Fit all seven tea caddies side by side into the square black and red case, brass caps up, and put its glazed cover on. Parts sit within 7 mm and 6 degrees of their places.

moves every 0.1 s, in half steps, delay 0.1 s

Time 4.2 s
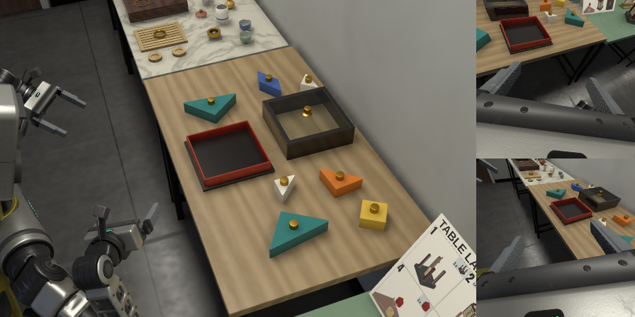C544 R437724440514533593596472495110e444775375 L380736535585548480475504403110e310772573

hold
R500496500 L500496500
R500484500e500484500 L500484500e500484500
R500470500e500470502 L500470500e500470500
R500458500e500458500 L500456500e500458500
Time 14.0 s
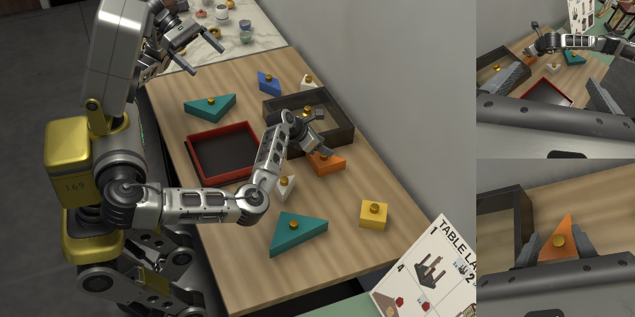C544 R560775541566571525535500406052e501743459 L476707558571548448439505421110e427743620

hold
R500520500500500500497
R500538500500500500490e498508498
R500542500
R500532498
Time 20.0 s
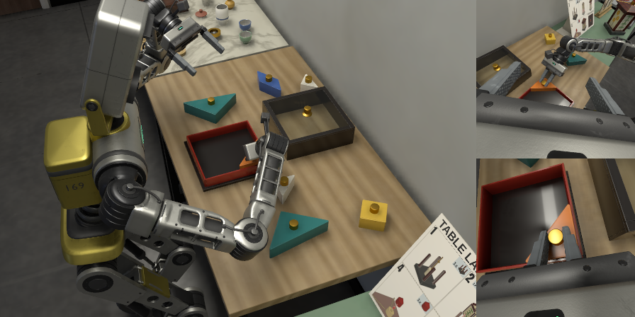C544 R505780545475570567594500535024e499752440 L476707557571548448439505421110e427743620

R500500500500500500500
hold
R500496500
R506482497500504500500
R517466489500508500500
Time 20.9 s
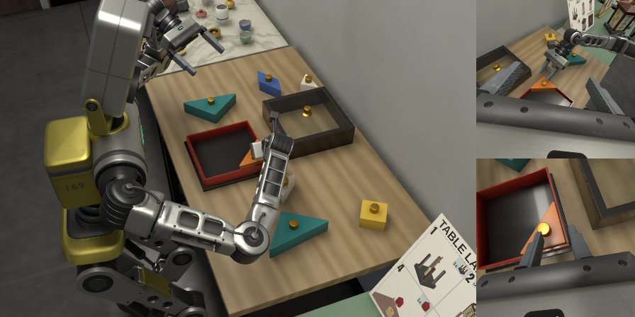C544 R514775539484570569597500522044e500749434 L476707557571548448439504421110e427743620

R589500441500538500500
R589500439500536500500
R589500439500536500500
R589502439500536500503
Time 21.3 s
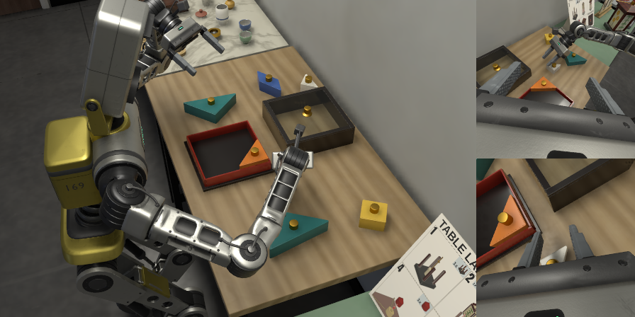C544 R534775527503570571600500495045e499748424 L476707557571548448439504421110e427743620

R589500439500536500500
R589500439498536500500
R590500437498536500500
R588500437500536498503
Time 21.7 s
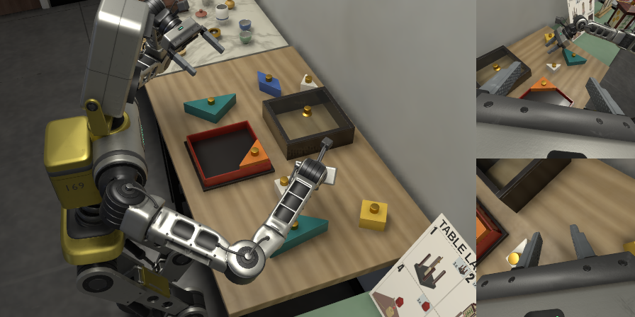C544 R553775513522571567595501469048e498746419 L476707557571548448439504421110e427743620

R588500437500536498500
R588500437500536500500
R588500437500536500500
R583500441500536500500
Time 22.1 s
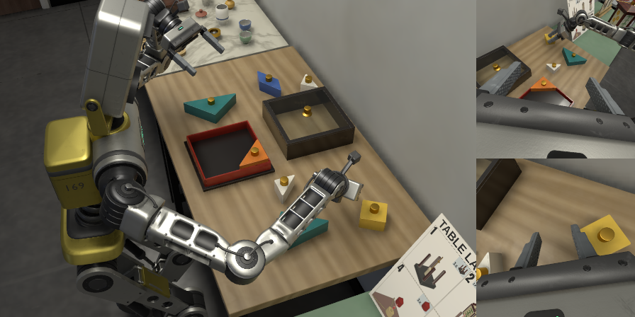C544 R572775500539571559583500445051e498744419 L476707557571548448439505421110e427743620

R568500452500530500500
R547500464498520500500
R526500480498510498500
hold
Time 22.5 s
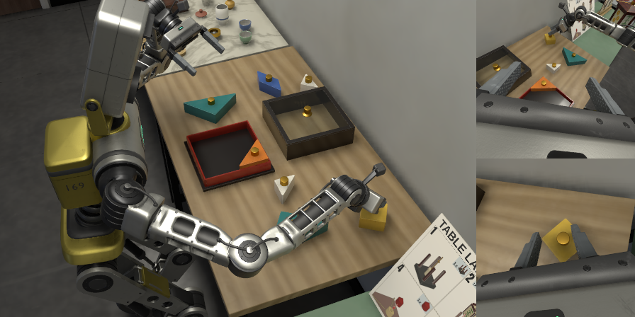C544 R587775489550571550570501428051e500742421 L476707557571548448439505421110e427743620

hold
hold
hold
R500520500
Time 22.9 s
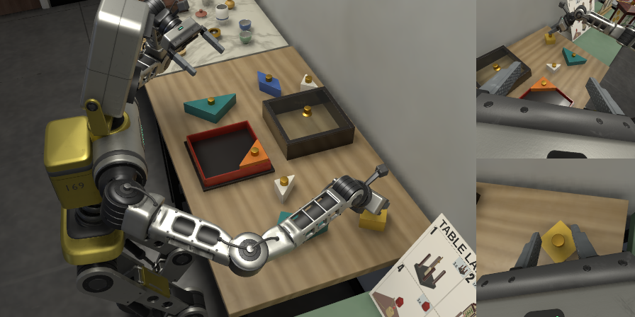C544 R588775489551571549569500427051e500742422 L476707557571548448439505421110e427743620

R500538502500500500491
R500542502
R500532502
R500518500
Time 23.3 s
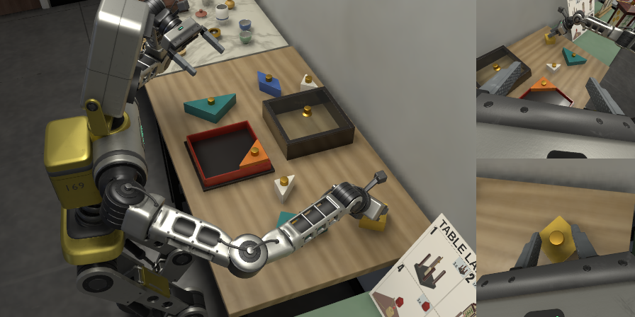C544 R588782489551571549569500427051e499744422 L476707557571548448439504421110e427743620

hold
hold
R498500500500500500468
hold
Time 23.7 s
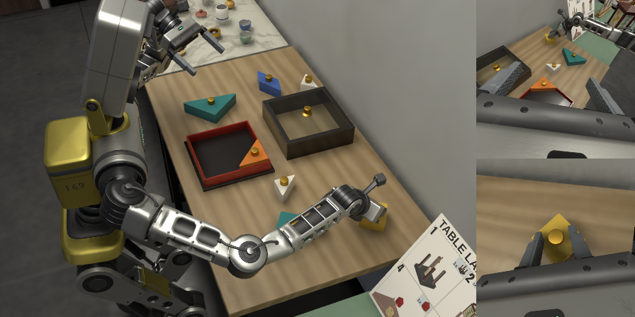C544 R588783489552571549569500427027e499745423 L476707557571548448439505421110e427743620

hold
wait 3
R500476500
R496448502500498500500
R483418511500492500500
